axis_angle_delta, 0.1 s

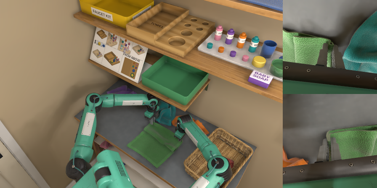R 670 -7 28, 2 8 -100, -100 4 -2, 6. L 675 225 29, -8 -8 -99, 100 -1 -8, 11. Base. Camera -155 -385 1362, 54 45 -71, 61 -79 -4

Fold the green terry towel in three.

right position: -1.5 0.1 2.2; rotation: 0.24 -0.95 0.20 2.5; gripper: 0.0
left position: -1.3 0.2 2.5; rotation: -0.17 -0.98 -0.08 6.2; gripper: 0.6
base: 0.0 0.0 0.0
